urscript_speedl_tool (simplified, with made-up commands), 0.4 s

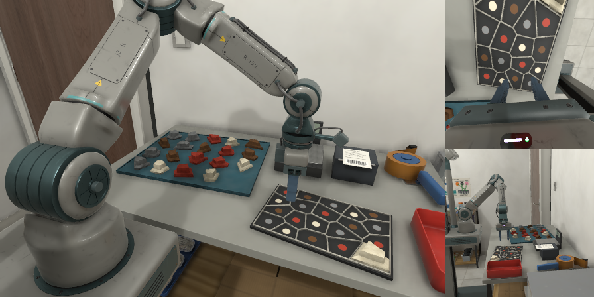R 162 364 532, 0 100 0, -26 0 -97, 47. Base. Camera 455, 0 43 90, 100 1 0

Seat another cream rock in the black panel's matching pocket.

speedl(in_tool([-0.260, -0.141, 0.004, -0.01, 0.01, -0.43]), a=5)
rq_move(146)
set_base([0.000, 0.000, 0.000])
